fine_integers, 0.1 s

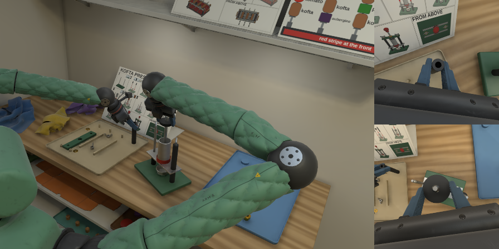R 633 -293 273, 48 -14 -87, -27 -96 0, 51. L 843 -108 102, 34 -54 -77, -85 -53 0, 21. Base. Camera -399 -463 843, 87 7 -48, 14 -98 11
63285,-29269,27293,29390,-4008,7858,5115,84264,-10754,10178,23453,-12927,8451,2075,0,0,0

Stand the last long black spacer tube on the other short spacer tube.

63302,-29264,23227,29398,-4010,7868,4655,84304,-10747,10135,23450,-12918,8488,1487,3,-11,-3
